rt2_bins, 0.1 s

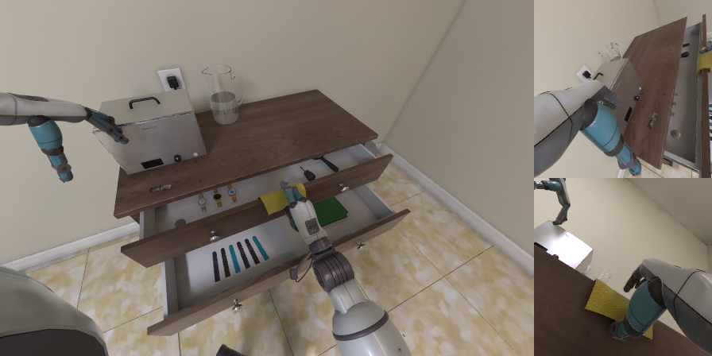R 606 109 725, 67 66 -35, 24 25 94, 50, tips 22 9 154, 21 105 155, 8 54 93. L 406 543 934, 0 0 -100, -100 0 0, 119, tips 21 13 152, 30 -130 154, 6 -130 154. Camera 247 29 1238, 61 25 -75, 38 -93 0

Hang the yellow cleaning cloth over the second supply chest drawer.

0 128 128 129 128 128 128 158 128 129 128 128 126 128 128 128 128 128 128 128 128 128 128 0 128 128 128 128 128 128 128 128 128
